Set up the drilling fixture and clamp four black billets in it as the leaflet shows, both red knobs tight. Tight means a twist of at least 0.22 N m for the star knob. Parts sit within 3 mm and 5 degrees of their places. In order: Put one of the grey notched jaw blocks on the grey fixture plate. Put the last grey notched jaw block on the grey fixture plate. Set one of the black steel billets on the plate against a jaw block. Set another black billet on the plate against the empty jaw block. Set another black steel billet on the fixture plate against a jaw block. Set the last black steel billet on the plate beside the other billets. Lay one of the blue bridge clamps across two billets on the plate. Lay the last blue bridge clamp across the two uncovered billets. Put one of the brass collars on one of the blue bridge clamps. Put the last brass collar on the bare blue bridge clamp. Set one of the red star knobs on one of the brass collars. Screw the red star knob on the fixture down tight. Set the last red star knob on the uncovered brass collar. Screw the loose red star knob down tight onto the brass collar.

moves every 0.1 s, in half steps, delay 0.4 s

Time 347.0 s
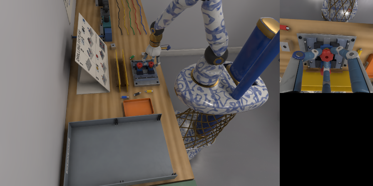C552 R531706470500600500451500413029t500479645i521509646m480513646e568577440

R498498502502610500500
R498498504502610500500
R498498504500612500500e482516462
R498498504500612500500i471491484m524484485
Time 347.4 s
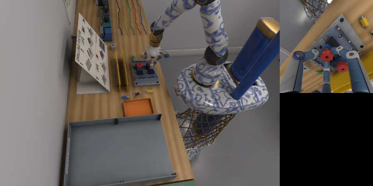C552 R532706470500600500405500469029t500479645i521509646m480512645e565578435

R498498504502612500500
R498498504502610500500
R500498504500610500500e476524457
R500498504500610500500
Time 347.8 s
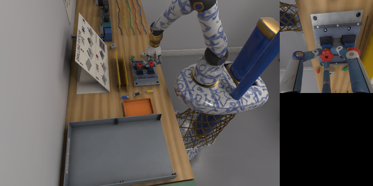C552 R531706470500600499420501560029t500479645i521509645m480512645e561582426

R500498504502610500500i472492484
R502498504500610500500
R502498502500612500500e476538457
R502498502500612498500
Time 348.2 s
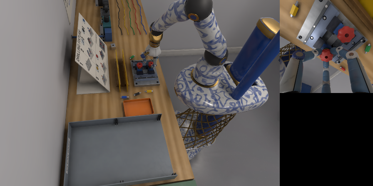C552 R531706470500600500481500598029t500478645i520509645m479511645e557586419

R502498502500612498500m527486484
R502498502500610500500
R500496500500610500500e483540466
R500496500500610500500
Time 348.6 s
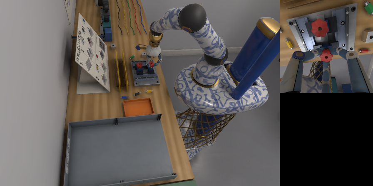C552 R531706470500600500561500579029t500478645i519510645m478511646e552593410

R500498498500610500500
R500498498500612500500e486538476
R500498498498612498500
R498498498498586498500
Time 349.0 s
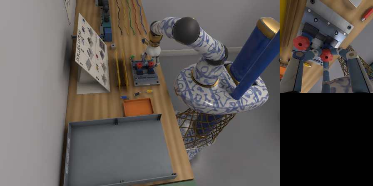C552 R531706470500600500600500496029t500479645i519510645m478512646e547604402

R498498498500540500500
hold
hold
Rt500513494i479491489m521488489
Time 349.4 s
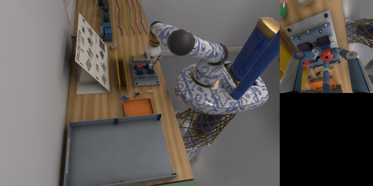C552 R531706471500600500565500424029t500479645i520511646m479512646e544611398

Rt500504498i492497497m507496497
Rt500499500i500501500m499500500
Rt500499500i500501500m499501500
Rt500499500i500501500m498501500
Rt500498500i500501500m498501500
Rt500495500i503503499m496502500
Rt500494501i504504500
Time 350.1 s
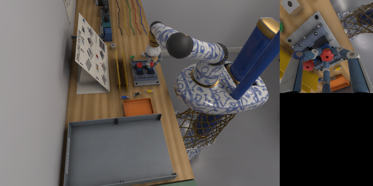C552 R531706470500600500557500418034t500477645i523511646m478513646e544611397

Rt500495501i504504500
Rt500497501i502502501m498501501
R502498500500492500500t500498501
R502498500500452500500e504490504
R500500500500410500500t500499500
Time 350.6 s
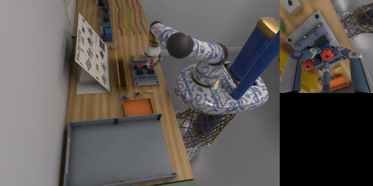C552 R531706470500600500557500418043t500471646i526514646m474515646e544611397

R500500500500392500500
R500498500500388500500e516462522
R500500500500388500500
R500500500500388502500
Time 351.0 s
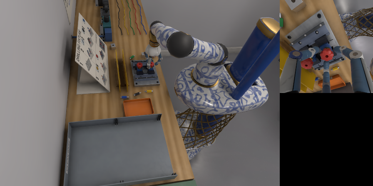C552 R531706470500600500576500435047t500469647i528516647m473516647e545608399

R502498500500388502500e519462528
R502498500500388500500
R500500500502388500500
R500500502500388500500
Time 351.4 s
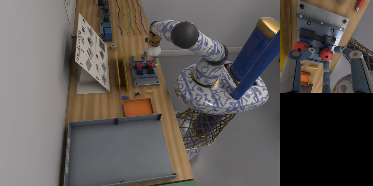C552 R531706470500600500599500514047t500469646i528516647m473516647e549599405

R502498500500388500500e522468537
R500498500500388500500
R500500500500388500500
R500500500500390500500
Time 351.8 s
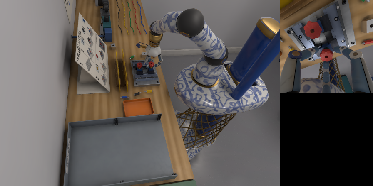C552 R531706470500600500554500584047t500469646i528516647m473516647e553591412

R502500500500390500500e520476538
R502500498498388500500
R500500500498386500500
R500498502500388500500
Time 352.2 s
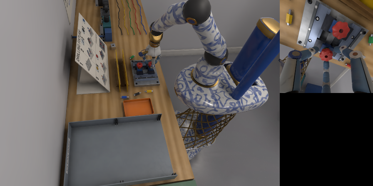C552 R531706470500600500471500596047t500469646i528516647m473516647e558584421

R500498500500388500500e517486530
R500500498500388500500
R500500500500390500500
R502498500498388500500
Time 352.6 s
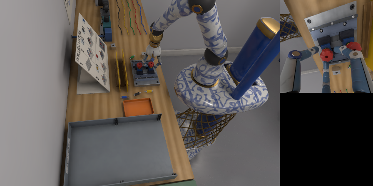C552 R531706470500600500409500540047t500469646i528516647m473516647e563580430

R502498500498388500500
R500500500500388500500e510496521
R500500500500388500500
R500500500500396500500
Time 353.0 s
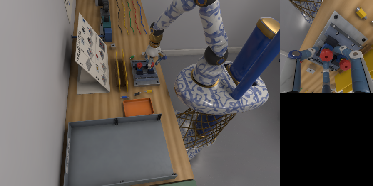C552 R531706470500600500409500458047t500469646i528516647m473516647e566578437

R500500500500436500500
R500500500500478500500
hold
hold
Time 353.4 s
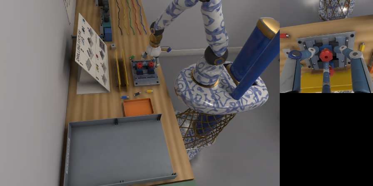C552 R531706470500600500463500407047t500469646i528516647m473516647e568577441

Rt500502500i497498500m503498500
Rt500508500i492496500m508496500
Rt500512500i489494500m511494500
Rt500506500i495497499m505498499
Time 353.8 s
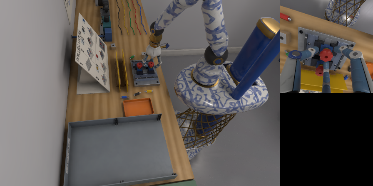C552 R531706470500600500491500400047t500469646i528516647m473516647e569576443

Rt500504498i493496496m508495496
Rt500510494i485491491m517490490
R502500500500508500500t500514493i481489489m521488488
R502498500500546500500
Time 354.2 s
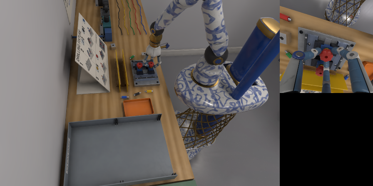C552 R531706470500600500491500400032t500477647i520512647m478513648e569576443

R502498500500586500500t500514493m521487488
R500498500500606500500t500516492i478488488m523485486e489504473
R500498500500612500500t500518491i476487485m526484484
R500496500500610500500t500519490i474486484m527483482
